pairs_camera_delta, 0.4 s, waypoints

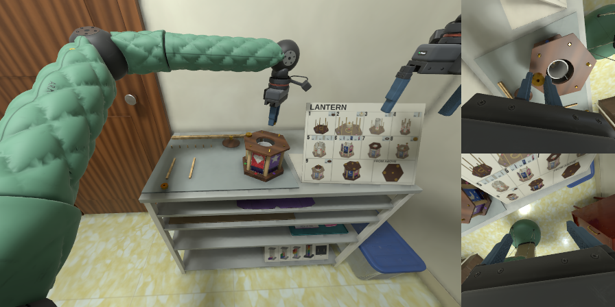R 430 -105 354, 0 81 58, 99 9 -14, 110. L 163 -126 591, 0 81 59, -54 49 -68, 24. Base. Camera 446, 0 -81 -59

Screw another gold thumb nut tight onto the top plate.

R: position x=+0 y=+0 z=+0 rotation rx=+0.1 ry=+0.0 rz=+0.0 | L: position x=+32 y=+6 z=-14 rotation rx=-0.2 ry=-8.4 rz=-6.2 grip=-2 | base forward=-1 left=+0 turn_left=+0.0
